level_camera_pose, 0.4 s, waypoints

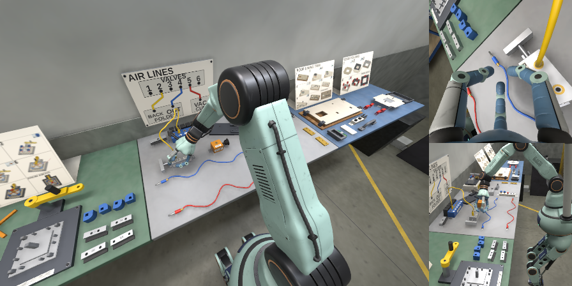R -195 575 392, -60 75 -29, 51 63 58, 28, tips 0 -22 147, 19 11 146, -19 11 146. Base. Head -25 48. Camera 1521, 0 74 67, 100 0 0
R451644348440575471551563558028t500500500i500500500m500500500 B500500500 E500500

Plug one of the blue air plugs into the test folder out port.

R450653341438571465562571535028 E501500
